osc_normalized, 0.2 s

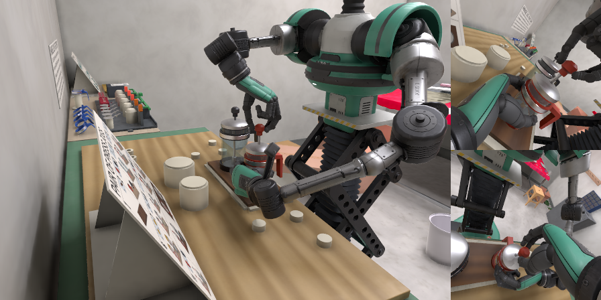R 385 111 217, 0 -1 -100, -89 45 0, 23, tips 15 27 124, 24 66 125, 7 65 126, -10 40 66, -22 39 59. L 390 118 94, -75 -62 -24, -63 77 0, 63, tips 15 -9 124, 23 -86 125, 6 -86 125, -10 -43 57, -22 -42 52. Base. Camera 799 831 466, -38 -85 -36, -92 40 1

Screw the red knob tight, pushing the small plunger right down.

[0.001, 0.003, -0.004, -0.001, 0.000, -0.387, 0.94, 0.018, 0.161, -0.061, -0.013, -0.077, -0.025, -0.006, -0.081, -0.036, 0.000, 0.000, -0.018, 0.005, -0.001, -0.015, 0.000, 0.000, 0.000, 0.000, 0.000, 0.000, 0.00, 0.000, -0.025, 0.000, 0.000, 0.012, 0.003, 0.000, 0.013, 0.000, 0.000, 0.000, 0.000, 0.000, 0.000, 0.000, 0.000, 0.000, 0.000]
